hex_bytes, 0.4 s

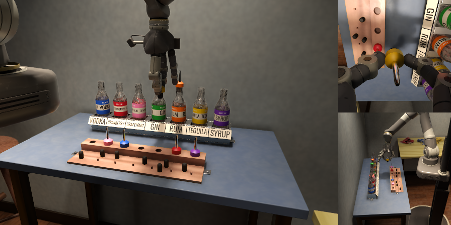R -28 160 765, 2 100 5, 23 -5 97, 26, tips 0 -26 175, 30 96 176, 0 24 177, -30 95 176. Camera 406, 0 31 95, 100 -1 0

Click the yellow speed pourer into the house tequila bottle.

606B6B5C8800800800EC4800800800800800800800800800800800800
